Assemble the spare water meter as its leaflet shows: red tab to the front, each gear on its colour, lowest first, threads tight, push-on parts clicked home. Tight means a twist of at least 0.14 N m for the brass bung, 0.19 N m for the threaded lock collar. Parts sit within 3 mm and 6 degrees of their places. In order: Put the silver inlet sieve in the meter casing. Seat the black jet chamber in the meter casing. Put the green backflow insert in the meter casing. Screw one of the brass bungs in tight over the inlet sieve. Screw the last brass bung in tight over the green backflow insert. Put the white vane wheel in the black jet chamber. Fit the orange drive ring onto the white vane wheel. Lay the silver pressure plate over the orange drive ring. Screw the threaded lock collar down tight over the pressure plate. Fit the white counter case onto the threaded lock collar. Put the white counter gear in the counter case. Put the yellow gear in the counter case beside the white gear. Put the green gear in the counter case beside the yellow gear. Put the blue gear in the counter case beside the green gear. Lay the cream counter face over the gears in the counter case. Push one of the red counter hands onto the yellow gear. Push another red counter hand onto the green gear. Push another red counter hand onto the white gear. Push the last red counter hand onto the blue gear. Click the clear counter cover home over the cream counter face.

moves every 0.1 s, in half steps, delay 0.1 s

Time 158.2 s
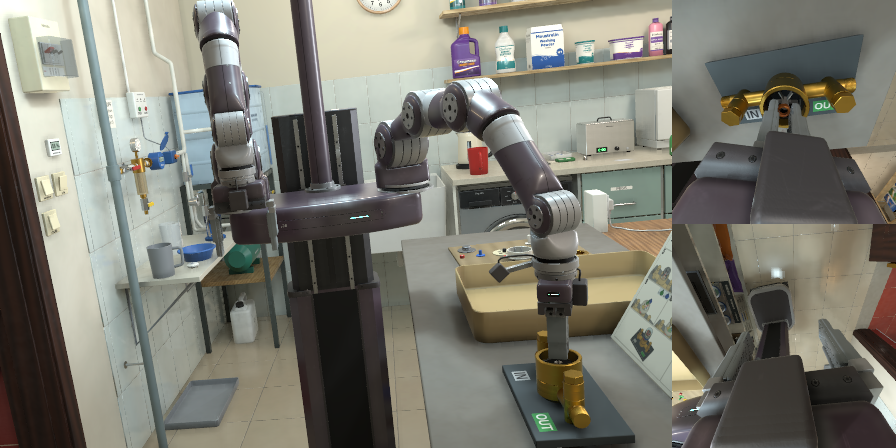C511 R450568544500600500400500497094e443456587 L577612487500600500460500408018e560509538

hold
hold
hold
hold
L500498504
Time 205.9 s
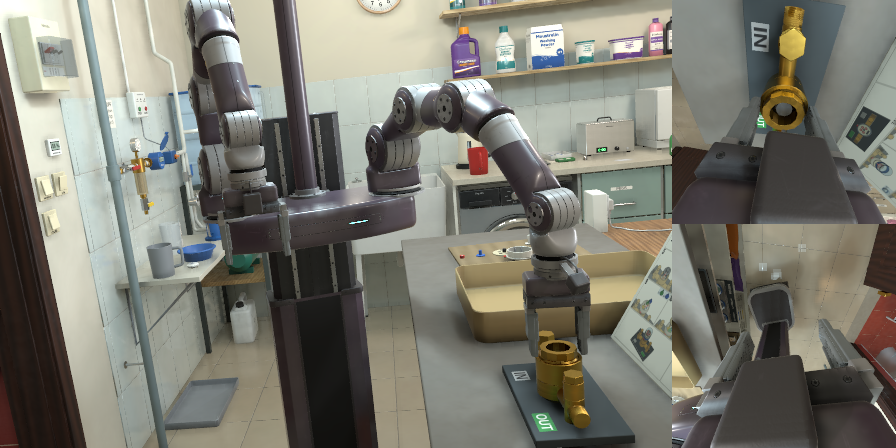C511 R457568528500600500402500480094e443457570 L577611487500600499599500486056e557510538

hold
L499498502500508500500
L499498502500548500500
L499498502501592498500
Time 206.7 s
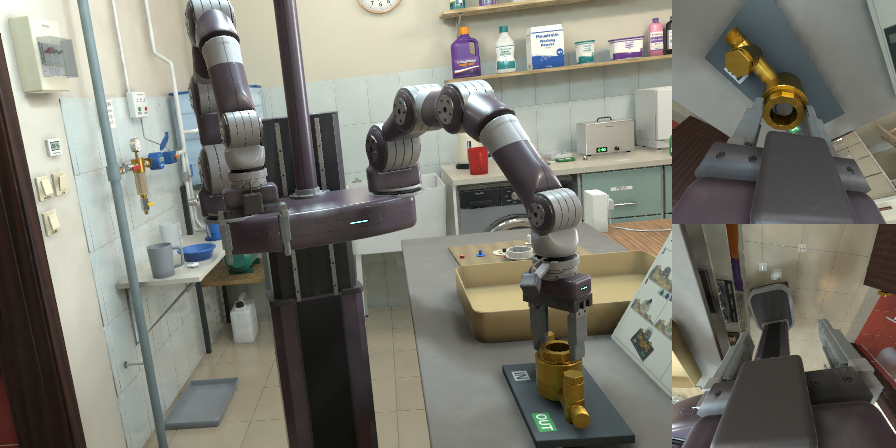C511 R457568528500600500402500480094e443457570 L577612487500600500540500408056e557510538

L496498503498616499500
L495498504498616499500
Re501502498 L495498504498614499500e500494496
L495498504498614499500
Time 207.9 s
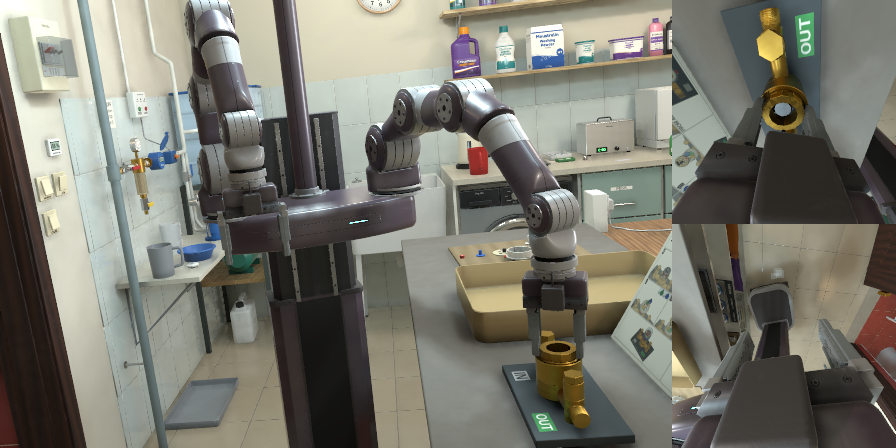C511 R457568528500600500402500480094e442457571 L577612486500600500420501560056e557509537

L501498507500614500500
L501498507500616500500
L502498505500616500500
L502498505500614500500
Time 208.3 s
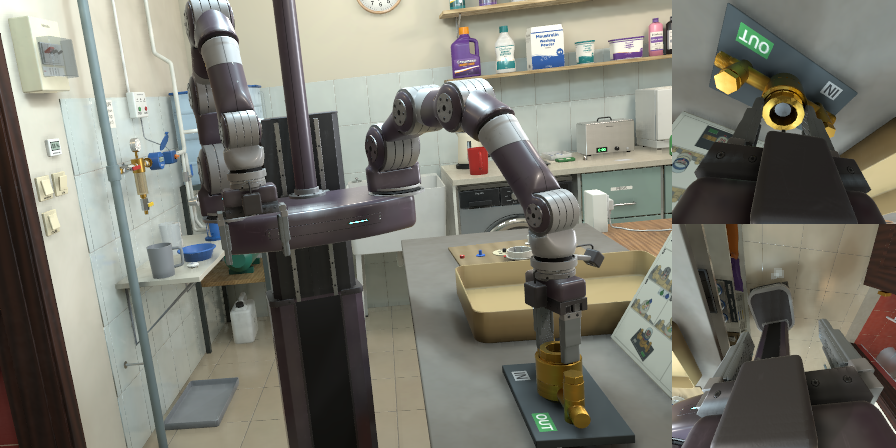C511 R457568528500600500402500480094e442457571 L577612486500600500494500600056e557509537

L502498505500614500500
L503498504500608500500
L503498504500566500500
L501498503498524499500
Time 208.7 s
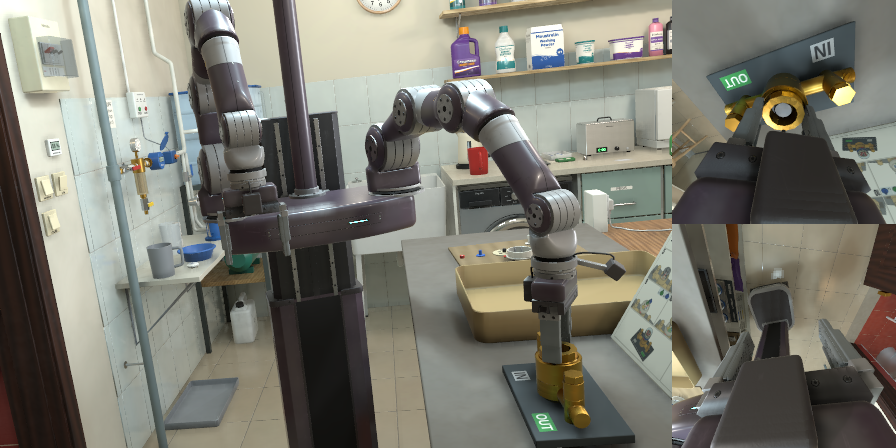C511 R457568528500600500402500480094e442457571 L577612487500600500561500579056e557510537

hold
hold
L501498503500498500511
hold
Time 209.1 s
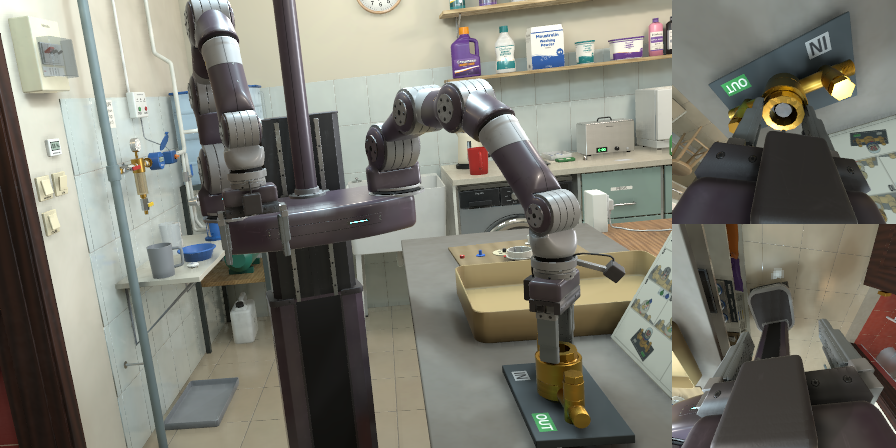C511 R457568528500600500402500480094e443457570 L577612487500600500563500578067e557510537

hold
hold
L499498502498492499500
L499498502498456499500
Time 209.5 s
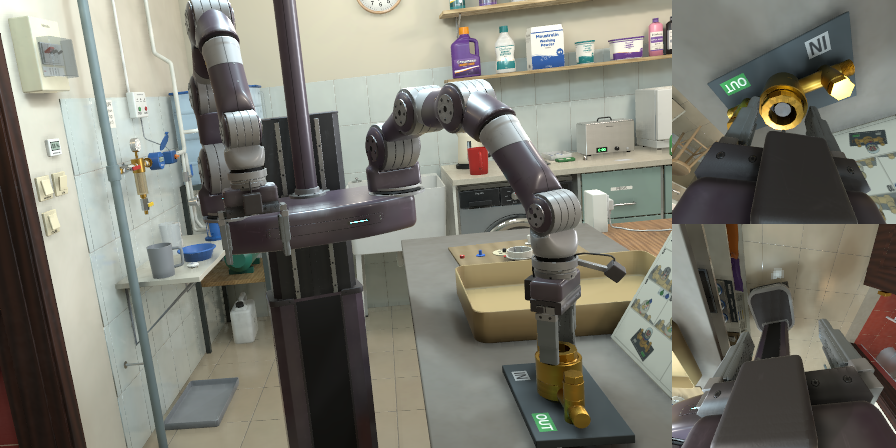C511 R457568528500600500402500480094e443457570 L577612487500600500560500580067e557510537

L499498502500418500500
L499498502500400500500
L499498502500396500500
L499496502500396500500
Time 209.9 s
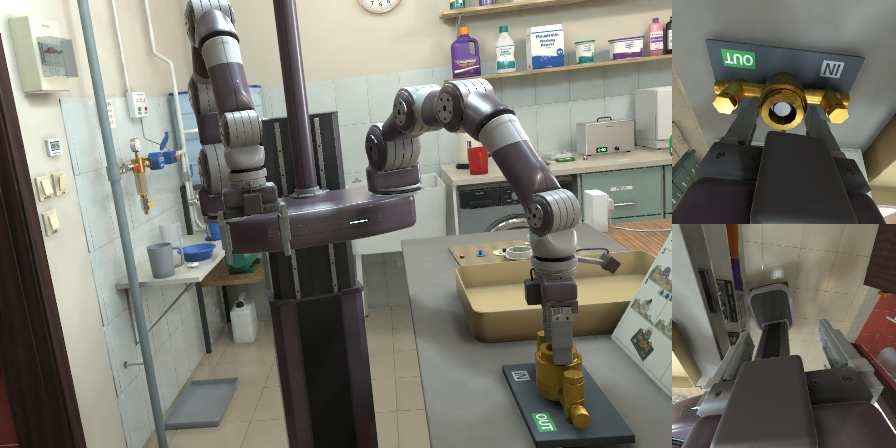C511 R457568528500600500402500480094e443457570 L577612487500600499496501600067e557509537

L499498502502396501500
L499498502502396501500
L499498502500398500500
L499498502500398500500
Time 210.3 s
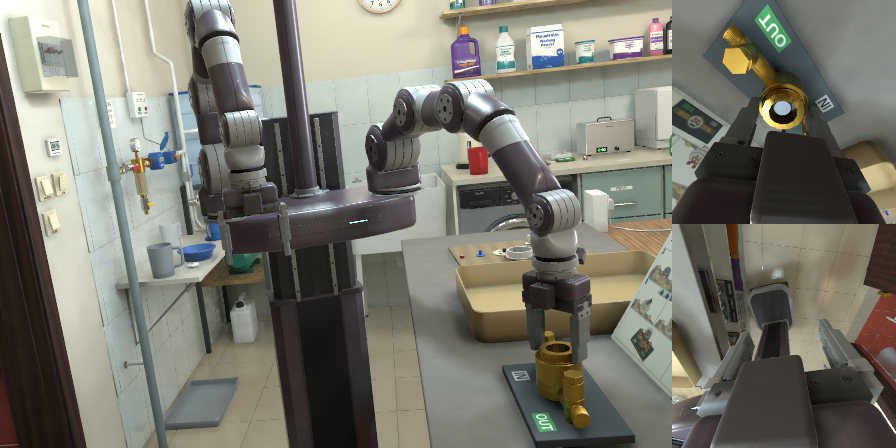C511 R457568528500600500402500480094e443457570 L577612487500600500427500568067e557510537

L499498502500396500500
L499498502500396500500
L499498502500396500500
L499498502500396500500
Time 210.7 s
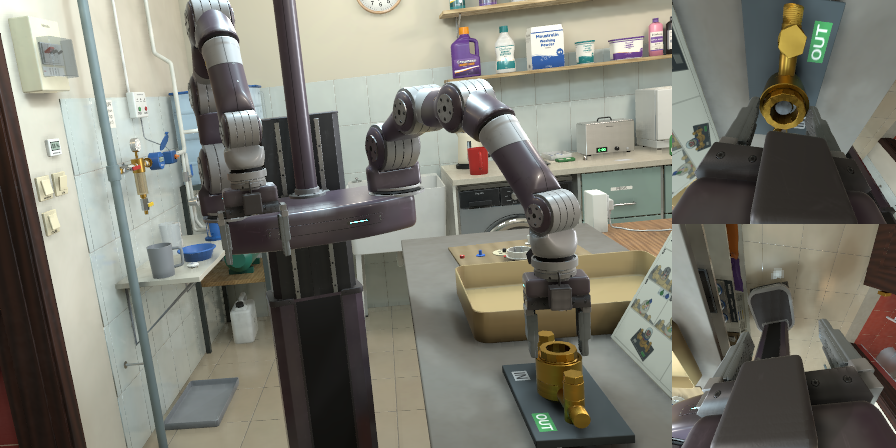C511 R457568528500600500402500480094e443457570 L577612487500600500400500496067e557510537

L499498502500396500500
L499496502500396500500
L499496502500404500500
L497498501500440500500
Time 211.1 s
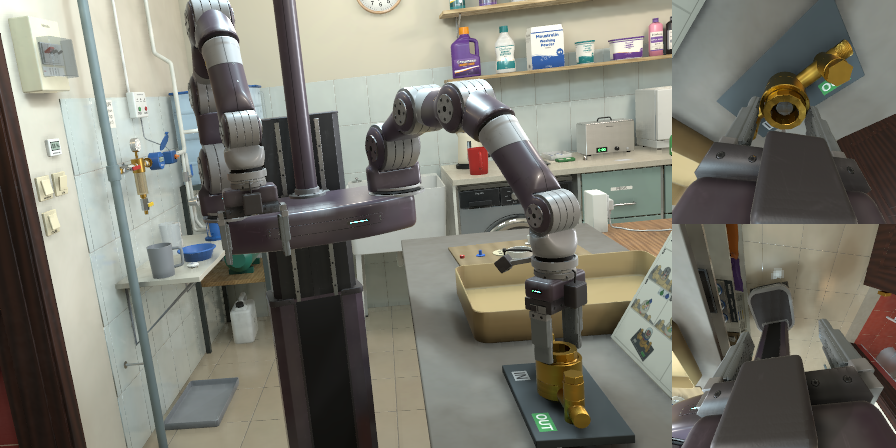C511 R457568528500600500402500480094e443457570 L577612487501600500431500428067e557510537

L496498503500480500477
L498498504
hold
hold
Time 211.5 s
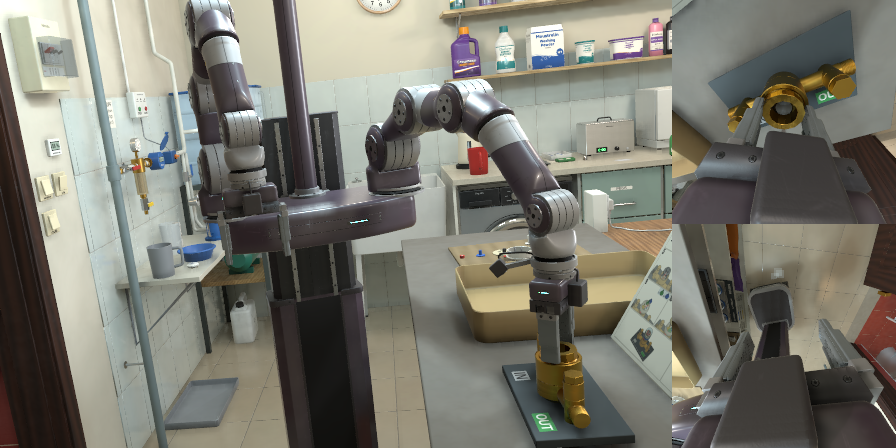C511 R457568528500600500402500480094e442457570 L577612487501600500438500422056e557510537

L500498504500508500500
L500498504500550500500
L500498504500594500500
L500498504500614500500
